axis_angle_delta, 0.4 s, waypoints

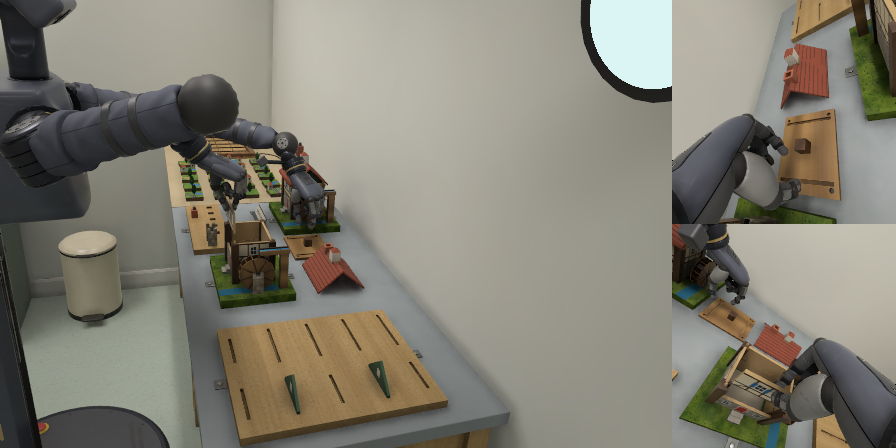R 427 -111 1040, 6 -1 -100, 98 -17 6, 0, tips 16 38 124, 17 53 126, 7 44 69, -10 41 61, -21 41 55. L 668 36 912, 0 0 -100, -41 91 0, 20, tips 15 -22 124, 16 -72 126, 7 -44 74, -10 -40 66, -21 -39 59. Base. Camera 163 -1264 1499, 39 84 -39, 92 -39 6

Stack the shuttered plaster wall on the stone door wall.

right position: 0.0 -0.1 -1.0; rotation: 0.61 0.60 0.51 0.1; gripper: 0.0; thumb: 0.1 0.6 -0.2; index: 0.1 -0.5 -0.2; middle: 0.0 0.0 0.0; ring: 0.0 0.0 0.0; little: 0.0 0.0 0.0
left position: 0.0 0.0 0.0; gripper: 2.0; thumb: 0.0 0.0 0.0; index: 0.0 0.0 0.0; middle: 0.0 0.0 0.0; ring: 0.0 0.0 0.0; little: 0.0 0.0 0.0
base: 0.0 0.0 0.0
